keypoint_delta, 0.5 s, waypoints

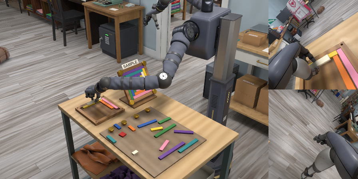R 107 651 1992, 0 100 0, -76 0 65, 96, tips 15 -12 123, 21 106 124, 4 106 125, -13 107 122, -28 104 102. L -261 934 1477, -14 98 13, 72 19 -67, 6, tips 15 -31 124, 16 -60 125, 7 -44 67, -10 -41 60, -21 -40 54. Base. Camera 992, -1 51 86, 100 2 0

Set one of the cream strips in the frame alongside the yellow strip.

R500500500500499499500500499 L495522504495498508506500503t501495499i500503499m500500500r500500500l501500501 B500500500
